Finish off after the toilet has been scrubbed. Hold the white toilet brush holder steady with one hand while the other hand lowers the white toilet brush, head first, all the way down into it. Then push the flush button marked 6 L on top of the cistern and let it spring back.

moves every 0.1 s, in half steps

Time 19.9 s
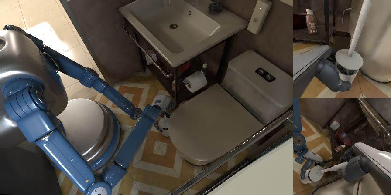C557 R494767387526596504513492599010t521550676i531588679m506575678r483575673l461578655e413716266 L489841391546574452429499430086t521490677i530382678m505384678r483388673l461386655e361733446

R498542501
R501520512496502498500
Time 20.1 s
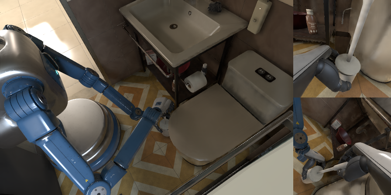C557 R493772387527596504513492599010t521550676i531588679m506575678r483575673l461578655e412718267 L489841391546575452429499430086t521490677i530382678m505384678r483388673l461386655e361733446

R498508521492500499500
R484500519495500496500
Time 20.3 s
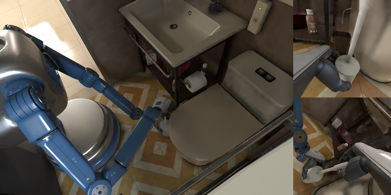C557 R494774389527596502514495599010t521550676i531588679m506575678r483575673l461578655e413719269 L489841391546575452429499430086t521490677i530382678m505384678r483388673l461386655e361733446

R472496503500500490500 Lt503475498i499515499m501509499
R470496480507500490500
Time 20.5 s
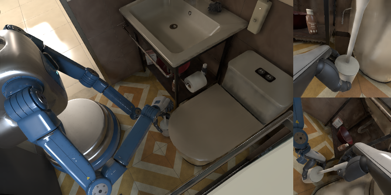C557 R491774390529596501514495599010t521551676i531588679m506575678r483575673l461578655e411720269 L489841391546575452429499430086t521490677i530382678m505383678r483388673l461386655e361733446

R484498465511500494500
R508498461512500503500
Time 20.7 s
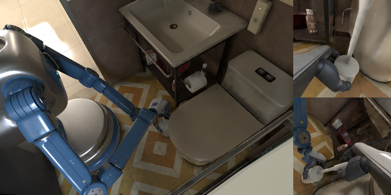C557 R489774386532595505513491599010t521550676i531588679m506575678r483575673l461578655e407718264 L489841391546574452429499430086t522490677i530382678m506383678r483388673l461386655e361733446

R527500470510500510500
R540498487502500513500
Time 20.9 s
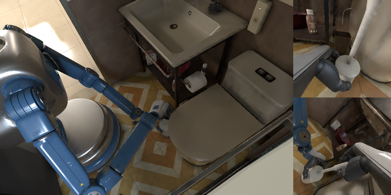C557 R492774383529595509513487598010t521551676i531588679m506575678r483575673l461578655e408715261 L489841391547575452429499430086t521490677i530382678m506383678r483388673l461386655e361733446

R539498508495500514500
R527500530490500510500
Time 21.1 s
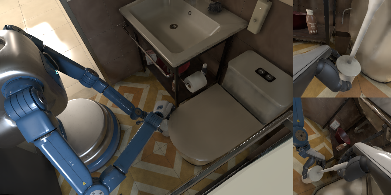C557 R496774384524597508514489598010t521551676i531588679m506575678r483575673l461578655e413714263 L489841391547575452429499430086t522490677i530382678m506383678r483388673l461386655e361733446

R512500539488500504500
R488500537489500496500 L498496501
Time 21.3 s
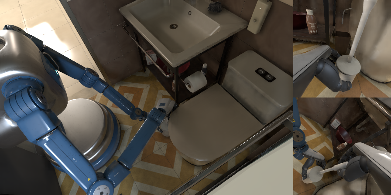C557 R497774387522597503514493599010t521551676i531588679m506575678r483575673l461578655e417716268 L489841391547575452429499430086t522490677i530382678m506383678r483388673l461386655e361733446

R472502526493498490500
R474502499500500490500t506520493m500499499
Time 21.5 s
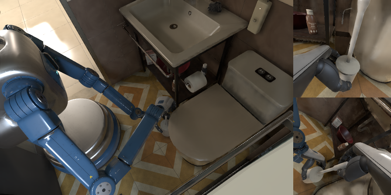C557 R495775390525597500514496599010t521551676i531588679m506575678r483575673l461578655e416718270 L489841391546575452429499430086t522490677i530382678m506383678r483388673l461386655e361733446

R485502476508500494500
R495500476509500498500
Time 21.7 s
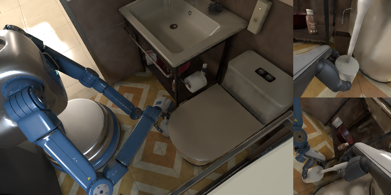C557 R494775388527596502514494599010t522550676i531588679m506574677r483575673l461578655e413717267 L489841391546575452429499430086t522490677i530382678m506383678r483388673l461386655e361733446

L500496500
Lt500476499i499516499
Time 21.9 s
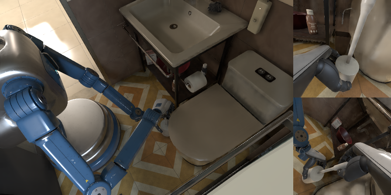C557 R493775387527596504514492599010t522550676i531588679m506574677r483575673l461578655e413716265 L489841391546575452429499430086t522490677i530382678m506383678r483388673l461386655e361733446

hold
Rt505516495i498483494 Lt501482499i499512499m501507499
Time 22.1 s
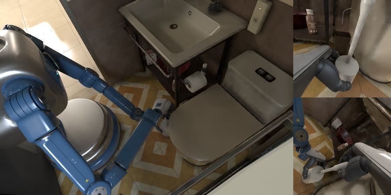C557 R494776387527596504514492599010t522550676i531588679m506574677r483575673l461578655e413716266 L489841391546575452429499430086t521490677i529382678m506383678r483388673l461386655e361733446

Rt502505499i499494499 L498496501t501494500i500504500m500502500
Rt500499500i500501500m500501500 Lt501500500i500499500m500499500
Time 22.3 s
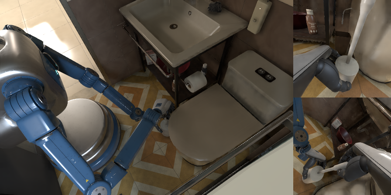C557 R494776387527596504514492599010t522550676i531589679m506574677r483575673l461578655e413716266 L489841391546575452429499430087t521491677i529382678m506383678r483388673l461386655e361733446

Rr500501500l500501500 Lt501500500r500499500l500499500
Rt500499500m500502500r500502500l500502500 Lt501500500i500499500m500499500r500498500l500498500
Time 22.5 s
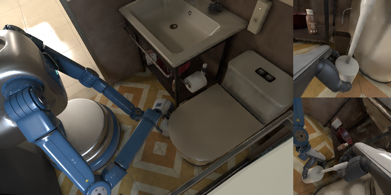C557 R494775387527596504514492599013t522548676i531590679m506575677r483576673l461579655e413716266 L489841391546575452429499430090t521492677i530380678m506382678r483388673l461386655e361733446

Ri500500499r500502500l500502500 Lt501500500i500499500m500499500l500498500
Rt500497500i500502500m500504500r500504500l500504500 Lt501502500i500497500m500497500r500496500l500496500
